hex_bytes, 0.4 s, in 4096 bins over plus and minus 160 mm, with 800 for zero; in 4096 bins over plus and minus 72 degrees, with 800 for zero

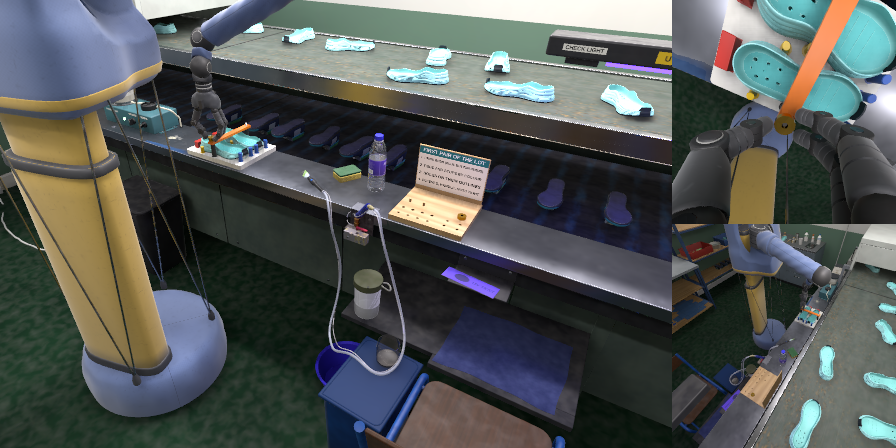R -493 697 1696, 0 100 -1, 98 0 -18, 27, tips 0 -26 176, 15 24 178, -15 23 178. Base. Camera 1562, 0 55 83, 100 -1 0

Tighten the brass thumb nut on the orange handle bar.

7ED7FF81580180E347D34800800800800800800800800800800800800
